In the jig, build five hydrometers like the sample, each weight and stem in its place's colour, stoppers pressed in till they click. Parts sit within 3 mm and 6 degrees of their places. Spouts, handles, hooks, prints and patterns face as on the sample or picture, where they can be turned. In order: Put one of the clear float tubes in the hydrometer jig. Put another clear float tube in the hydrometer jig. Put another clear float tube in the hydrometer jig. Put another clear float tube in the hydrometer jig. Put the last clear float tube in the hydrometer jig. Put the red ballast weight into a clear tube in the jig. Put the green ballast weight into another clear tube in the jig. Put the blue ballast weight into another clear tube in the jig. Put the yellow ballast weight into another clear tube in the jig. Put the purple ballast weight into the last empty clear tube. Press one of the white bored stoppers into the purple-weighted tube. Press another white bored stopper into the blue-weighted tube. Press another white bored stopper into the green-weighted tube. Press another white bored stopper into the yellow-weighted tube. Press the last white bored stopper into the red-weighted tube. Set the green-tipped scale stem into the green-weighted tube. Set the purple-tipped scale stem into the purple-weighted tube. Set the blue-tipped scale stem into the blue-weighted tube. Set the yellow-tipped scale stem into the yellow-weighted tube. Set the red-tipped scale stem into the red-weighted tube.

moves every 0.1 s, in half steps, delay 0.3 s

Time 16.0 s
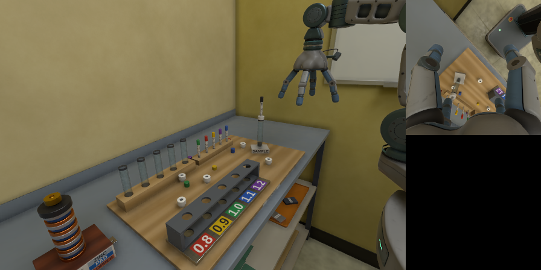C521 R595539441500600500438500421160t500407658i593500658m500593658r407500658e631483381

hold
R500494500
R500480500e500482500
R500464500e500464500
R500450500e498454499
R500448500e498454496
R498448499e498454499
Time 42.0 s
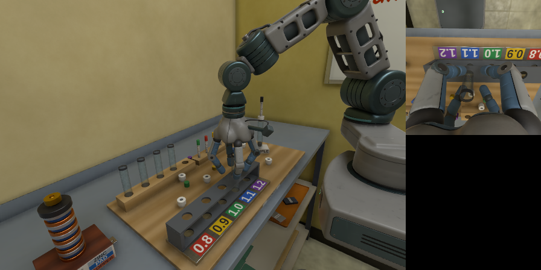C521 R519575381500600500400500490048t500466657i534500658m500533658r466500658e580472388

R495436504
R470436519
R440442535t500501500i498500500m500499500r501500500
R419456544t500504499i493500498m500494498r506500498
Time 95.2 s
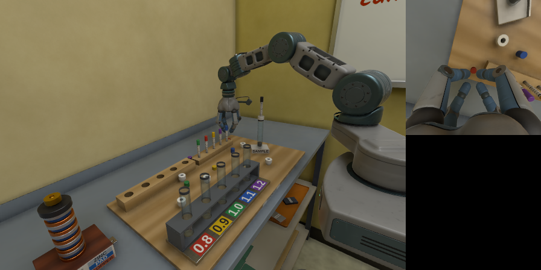C521 R528587490500600500409500458025t500478657i522500657m500522657r478500657e571497438

R500528500
R501514498
hold
hold
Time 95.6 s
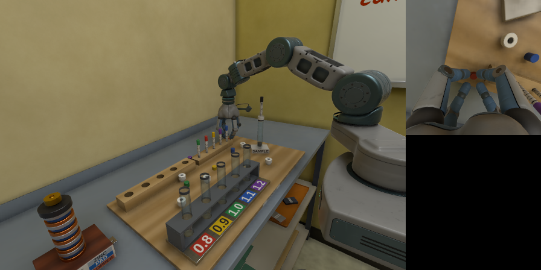C521 R528594490500600500409500458025t500478657i522500657m500522657r478500657e570501439

R500500500
R500506500
R500510500
R500510500
R498510499
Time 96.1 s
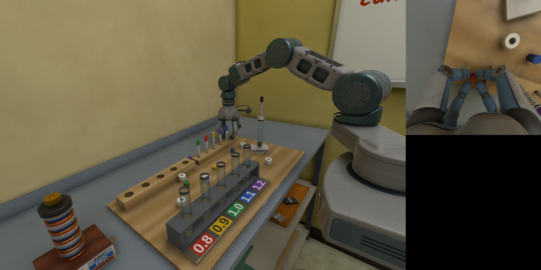C521 R528595490500600500409500458025t500478657i522500657m500522657r478500657e570501440

R498512499
R500512500
R500500500
hold
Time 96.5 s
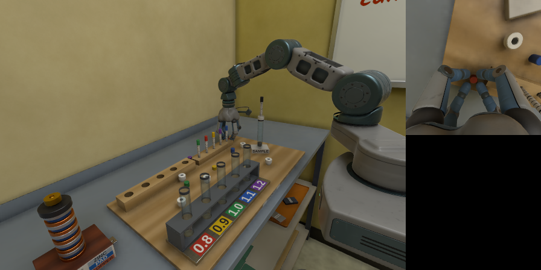C521 R527597490500600500409500458025t500478657i522500657m500522657r478500657e570502440

hold
hold
hold
hold
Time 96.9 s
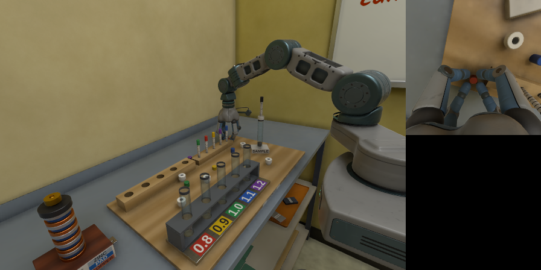C521 R527597490500600500409500458025t500478657i522500657m500522657r478500657e570502440

Rt500505500i495500500m500496500r504500500
hold
Rt500505500i495500500m500495500r504500500
Rt500505500i495500500m500495500r504500500
Rt500505500i495500500m500495500r505500500
Rt500502499i498500499m500498499r501500499
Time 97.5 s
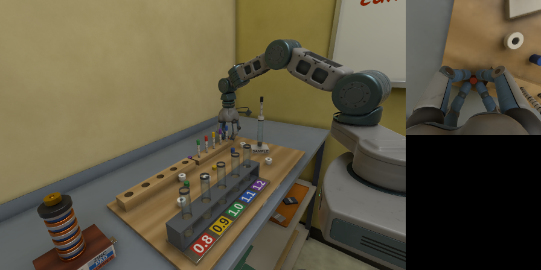C521 R528597490500600500409500458018t500481658i518500657m500519657r481500657e570502440

Rt500504497i494500496m500494496r506500496
Rt500507496i489500494m500489494r510500494
R500500500t500508496i488500494m500488494r512500494
Ri488500494
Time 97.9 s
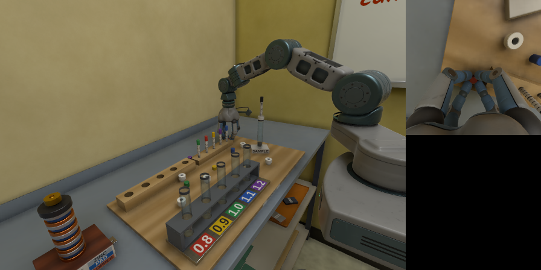C521 R528597490500600500409500458015t500483658i517500658m500517658r482500657e570502440

hold
hold
R500488500
R500472500
R500450500500502500500
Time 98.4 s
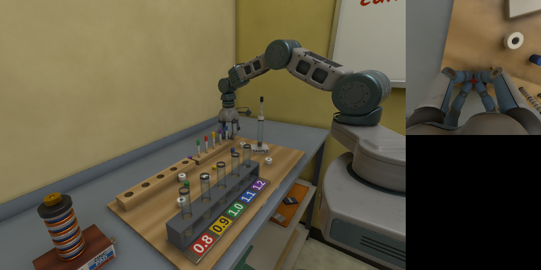C521 R527597490500600500409500458013t500484657i516500657m500516657r483500657e570502440

R500432500500504500500
R499412497500506500500
R497398491500506500500
R490400472500506500500
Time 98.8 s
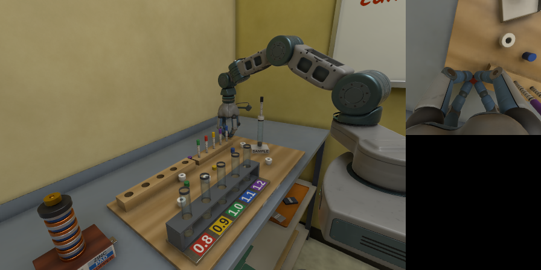C521 R527587490500600500409500459013t500484657i516500657m500516657r483500657e571497438

R484412448500506500500
R479436423498506499500e513458453
R476460407498506499500e513464448
R473480397498506499500
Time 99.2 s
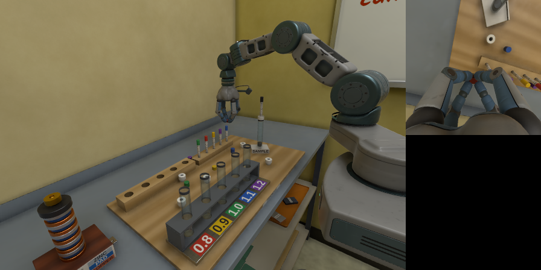C521 R525565482499600501407500464013t500484657i516500657m500516657r483500657e573486431

R470488395498506499500
R471490393498506499500
R472492394500506500500
R472492394500506500500
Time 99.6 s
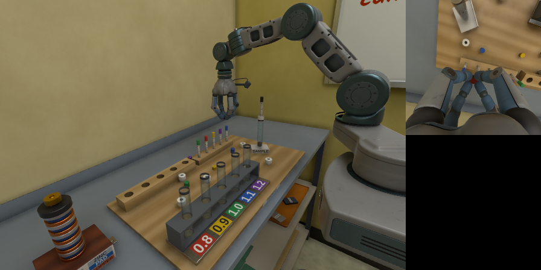C521 R520561463500600500405500468013t500484657i516500657m500516657r483500657e575479420

R470490395497506501500
R470490395497506501500
R471490396498506499500
R471490393498506499500
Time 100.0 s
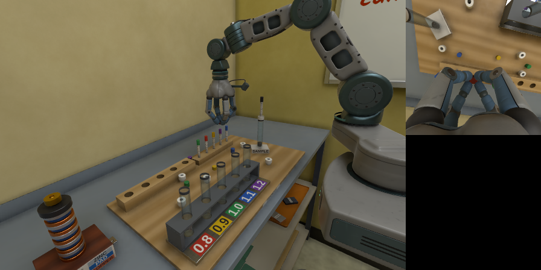C521 R514559440500600501404500472013t500484657i516500657m500516657r483500657e576473409

R470492395500506500500e490494464
R471492396500506500500e489498466
R472490394e484498467
R471490393497504501500e480498469
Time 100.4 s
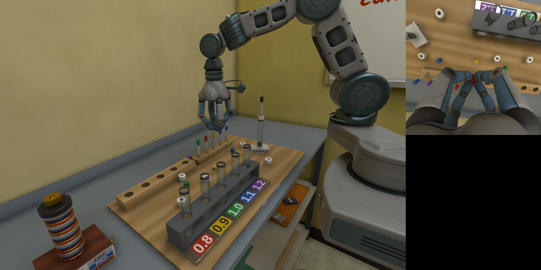C521 R507557418500600501403500477013t500484657i516500657m500516657r483500657e574471401

R470490395497506501500e477498470
R471490396500506500500e474504468
R471492396500506500500
R472492394498506499500
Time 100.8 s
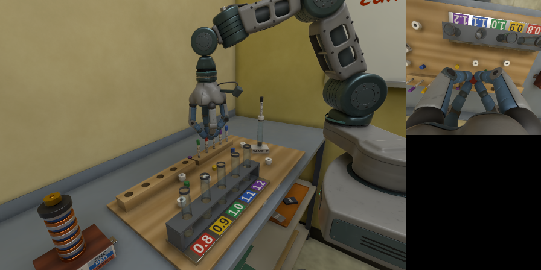C521 R500555393500600500402500482013t500484657i516500657m500516657r483500657e570470394

R471490393497506501500
R470492395499506502500
R471492396500506500500
R473490397500506500500
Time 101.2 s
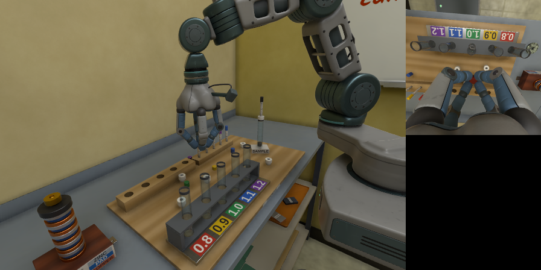C521 R494553370500600500401500486013t500484657i516500657m500516657r483500657e563471386

R474492403500506500500
R479494423
R486496449499502502500
R494498477
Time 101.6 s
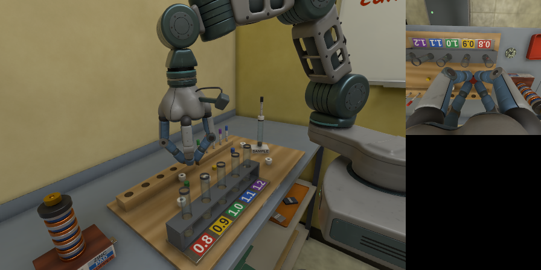C521 R488551348500600501400500491013t500484657i516500657m500516657r483500657e554473377

R499498494
hold
hold
hold
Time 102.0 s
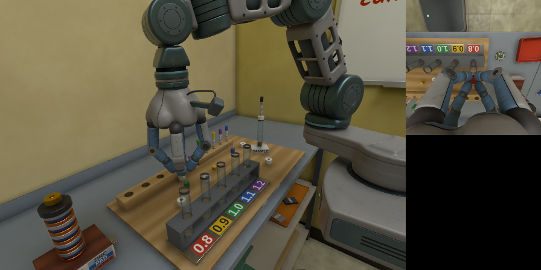C521 R487551344500600500400500491013t500484657i516500657m500516657r483500657e551474373

hold
hold
R500516500
R500534500
R500548500
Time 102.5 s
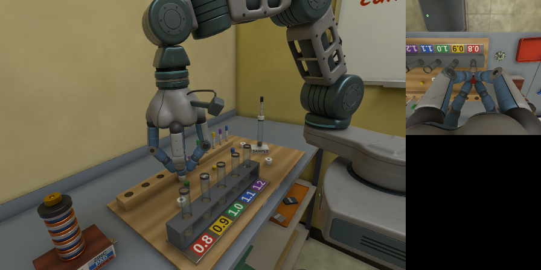C521 R487551344500600500400500491013t500484657i516500657m500516657r483500657e551474374

R502550501
R502538501
R500524500i488501494m500488494
Ri488501494r510501496
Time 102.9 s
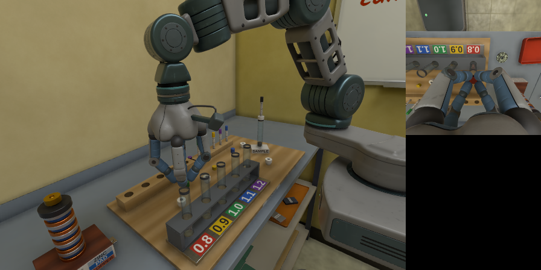C521 R487560344500600500400500491013t500484657i516500657m500516657r483500657e550476373

R500502500
hold
Ri488501494r511501495
Rt500505497i491501495m500491495r508501496
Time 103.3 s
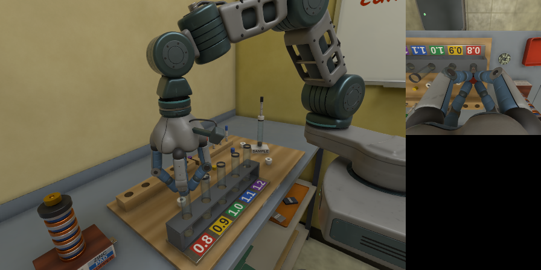C521 R487563344500600500400500491013t500484657i516500657m500516657r483500657e549476373

Rt500502499i497500499m500497499r503500499
Rt500499500i501500500m500501500r499500500
Rt500497500i503500500m500503500r497500500
Rt500495500i505500500m500505500r495500500
hold
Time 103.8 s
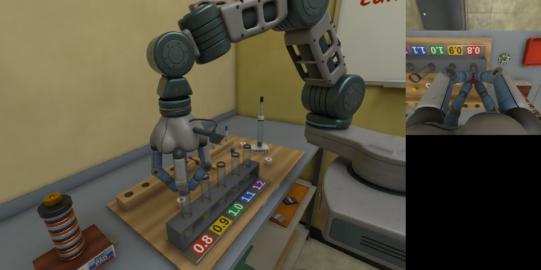C521 R487563344500600500400500491014t500483657i516500657m500517657r483500657e549476373

Rt500497500
Ri502500500
hold
hold
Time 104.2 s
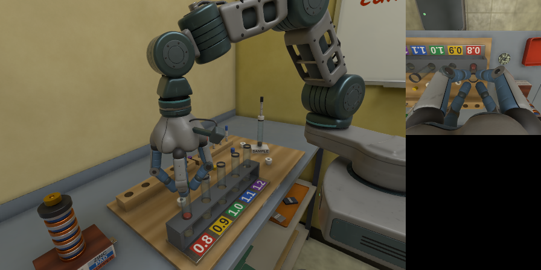C521 R487563344500600500400500491024t500479657i521500657m500522657r478500657e549476373

R500490500
R499480504500502500500
R498474521500504500500
R495474543500508500500
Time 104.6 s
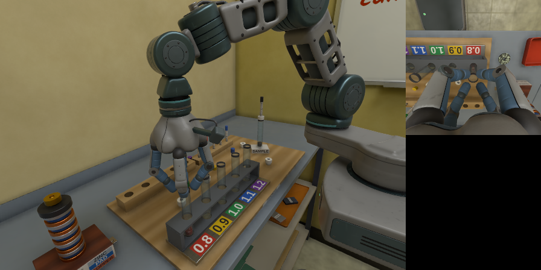C521 R487563344500600500400500491025t500478657i522500657m500522657r478500658e550476373

R492480569498512499500e511502534
R490492590498516499500
R490508600500516500500
R490522597501516498500
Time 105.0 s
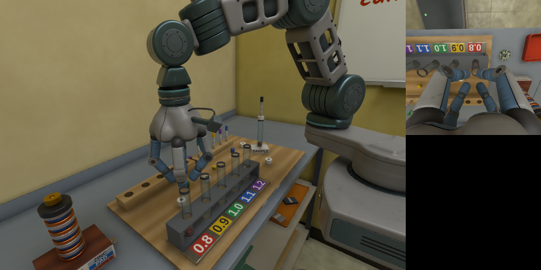C521 R486557352500600500400500497025t500478657i522500657m500522657r478500658e552475377

R490538590501516498500
R491550585502516501500
R492560579502516501500
R493566575500516500500
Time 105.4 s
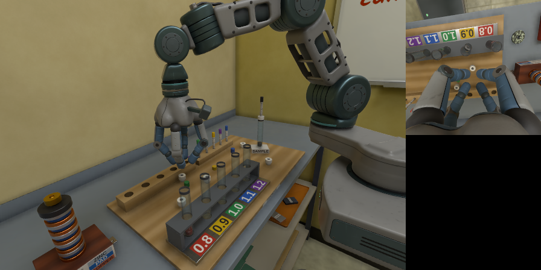C521 R484560370501600500400501508025t500478657i522500657m500522657r478500658e552477385

R492568569500514500500
R493564563502514501500
R495548547501512503500
R496530531501508503500
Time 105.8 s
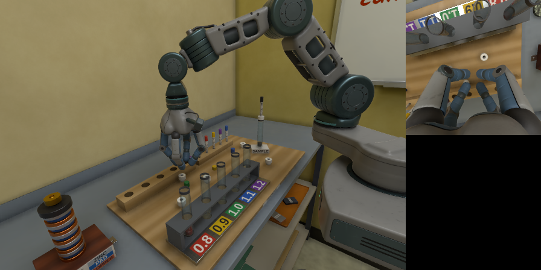C521 R482575389501600500402501520025t500478657i522500657m500522657r478500658e548482391

R499514516
hold
hold
hold
